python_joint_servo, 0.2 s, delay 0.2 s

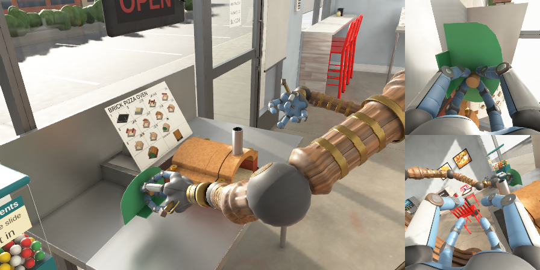R joints 90 30 -88 102 120 -85 87, 540 -169 289, 0 100 0, 26 0 -97, 62, tips 0 -40 179, 41 0 179, 0 41 179, -40 0 179. L joints 58 70 -127 94 -35 -51 -14, 843 346 142, 97 2 -25, 16 71 68, 22, tips 0 25 178, 19 -1 178, 1 -17 178, -22 -2 177. Torso joints 453. Base. Camera 204 1025 787, 47 -77 -43, -86 -50 -4
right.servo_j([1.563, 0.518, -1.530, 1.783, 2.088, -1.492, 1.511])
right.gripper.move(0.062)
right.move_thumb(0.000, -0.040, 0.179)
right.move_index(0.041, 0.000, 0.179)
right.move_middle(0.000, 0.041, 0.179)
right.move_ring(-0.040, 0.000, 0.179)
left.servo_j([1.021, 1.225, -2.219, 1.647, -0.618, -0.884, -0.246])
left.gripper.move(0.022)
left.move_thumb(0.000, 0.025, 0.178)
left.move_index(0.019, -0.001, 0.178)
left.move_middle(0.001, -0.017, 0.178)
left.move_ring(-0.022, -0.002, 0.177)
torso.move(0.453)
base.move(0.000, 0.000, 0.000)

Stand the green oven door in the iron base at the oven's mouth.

right.servo_j([1.563, 0.517, -1.531, 1.782, 2.087, -1.492, 1.509])
right.move_index(0.040, 0.000, 0.179)
right.move_ring(-0.041, 0.000, 0.178)
left.servo_j([1.138, 1.299, -2.267, 1.926, -0.594, -1.007, -0.333])
left.gripper.move(0.007)
left.move_thumb(0.000, 0.000, 0.162)
left.move_index(-0.018, 0.001, 0.152)
left.move_middle(0.000, 0.020, 0.151)
left.move_ring(0.014, 0.000, 0.153)
